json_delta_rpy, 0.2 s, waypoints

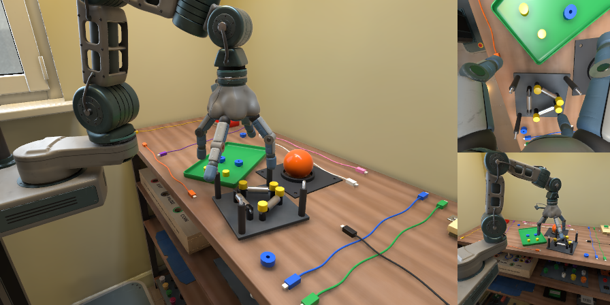R 406 -327 103, 0 0 -100, 56 -83 0, 145, tips 0 -81 158, 124 0 138, 0 82 158, -124 0 138. Base. Camera 95 -787 345, 50 78 -38, 83 -55 -3

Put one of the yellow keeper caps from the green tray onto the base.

{"arm": {"position": {"x": 4.6, "y": 11.7, "z": 6.0}, "rotation": {"roll": 0.0, "pitch": 0.0, "yaw": 0.4}, "grip": 0.78, "thumb": {"thumb_x": 0.0, "thumb_y": 10.6, "thumb_z": -0.5}, "index": {"index_x": -0.3, "index_y": 0.0, "index_z": 0.4}, "middle": {"middle_x": 0.0, "middle_y": -10.6, "middle_z": -0.5}, "ring": {"ring_x": -0.1, "ring_y": 0.0, "ring_z": -0.6}}}
